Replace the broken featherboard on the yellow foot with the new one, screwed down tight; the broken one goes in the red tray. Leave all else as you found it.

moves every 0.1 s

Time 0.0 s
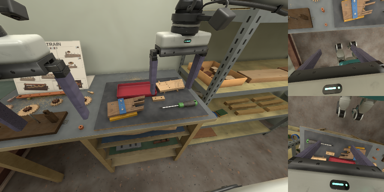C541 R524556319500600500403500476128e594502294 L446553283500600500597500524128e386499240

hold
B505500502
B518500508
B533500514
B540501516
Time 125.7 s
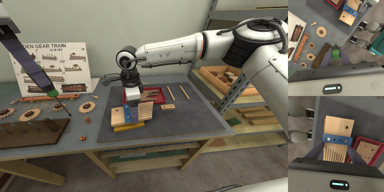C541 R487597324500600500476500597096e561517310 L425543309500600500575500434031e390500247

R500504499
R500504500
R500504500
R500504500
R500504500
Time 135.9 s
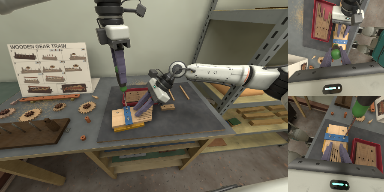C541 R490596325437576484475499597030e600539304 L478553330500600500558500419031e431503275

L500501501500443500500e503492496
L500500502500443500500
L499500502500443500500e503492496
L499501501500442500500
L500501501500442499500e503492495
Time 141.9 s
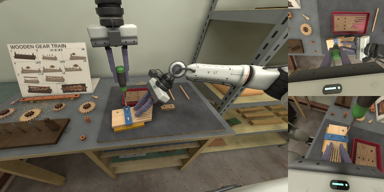C541 R490596325437576484475499597030e600539304 L478554330500600500593500537031e433498272

L500501501500443500500e504491495
L500502501500443500500
L500504501500443500500e503494495
L499507500500451499500e502494495
L499505501500492499500e499499499
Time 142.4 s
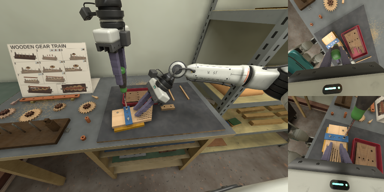C541 R489596325437576484475499597030e600539304 L478555330500600500515500599031e434494270

L500504502500535500500e496506504
L500504502500555500500e494509506
L500504502500559500500e493509506
L500504502500559500500e494510506
L500504502500559500500e494510505
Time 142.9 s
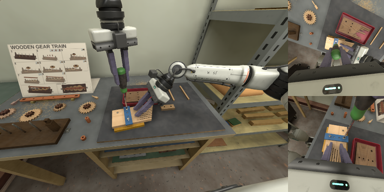C541 R490596325437576484475499597030e600539304 L478555330500600500587500550031e432498272

L499504502500560499500e494510506
L499504502500560499500e495509506
L500504502500559500500e496509505
L500504502500559500500e497509505
L500504502500560499500e496509505
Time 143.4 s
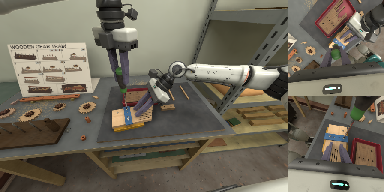C541 R489596325437576484475499597030e600539304 L478555330499600500583500444031e431502275

L500504502500560499500e496509504
L500504501500559499500e496509505
L500504501500559499500e496509505
L500504502500559499500e497508504
L500504502500560499500e497508504
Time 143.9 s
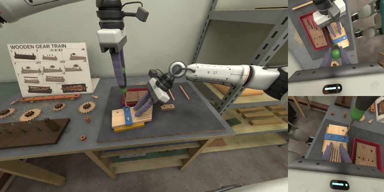C541 R490596325437576484475499597030e600539304 L478555330500600500487500401031e430506276

L500504502500560499500e497508504
L500504501500559499500e496507503
L499504501500559499500e497507504
L499504502500559499500e498508504
L500504502499559500500e500508503
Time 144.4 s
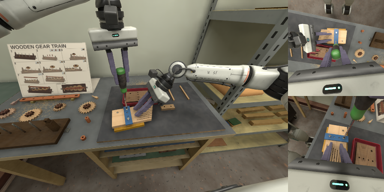C541 R489596325437576484475499597030e600539304 L478555330500600500405500468031e429509278

L500504502500556500500e499507503
L499504501500535500500
L499504502500513499500
hold
hold
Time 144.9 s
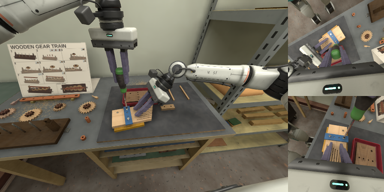C541 R490596325437576484475499597030e600539304 L478555330500600500402500521031e429511279

L500499501500498500500
L500495501500491500500
L500495502500472500500
L500498502499453500500e502495497
L499500501499445500500
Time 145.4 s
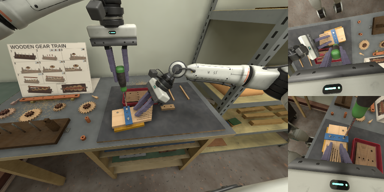C541 R490596325437576484475499597030e600539304 L478553330500600500402500479031e430509278

L499501501500443500500
L500501501500442500500e500493497
L500500501500442500500
L500500501500443500500
L500501502500443500500e502494497
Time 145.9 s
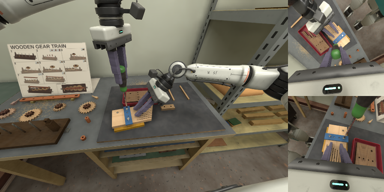C541 R489596325437576484475499597030e600539304 L478554330500600500474500403031e430507277

L499501502499443500500
L500501501499443500500e502493496
L500501501500443500500
L499500501500442500500
L499501501500442500500e502492496
